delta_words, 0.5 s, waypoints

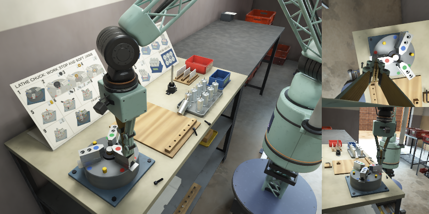R -103 544 525, -1 100 0, -64 0 76, 0. Base. Camera 701, 0 58 81, 100 -1 0

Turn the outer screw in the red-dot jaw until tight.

R down 5 cw 48 B500500500
